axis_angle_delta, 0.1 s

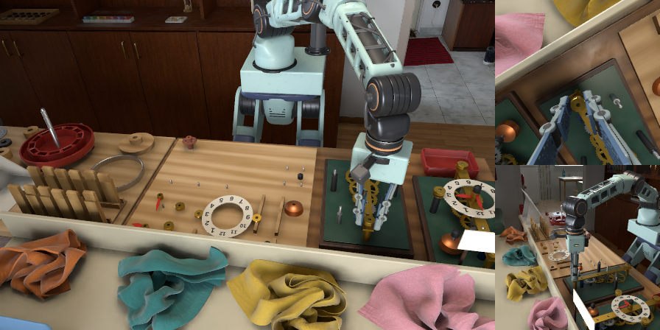R 650 292 97, 0 0 -100, -24 -97 0, 24. Base. Camera 1243 196 681, -77 -20 -61, -21 98 -6

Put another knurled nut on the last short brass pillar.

position: -0.1 -0.1 0.0; rotation: 0.00 0.00 -1.00 29.0; gripper: 1.3
base: 0.0 0.0 0.0
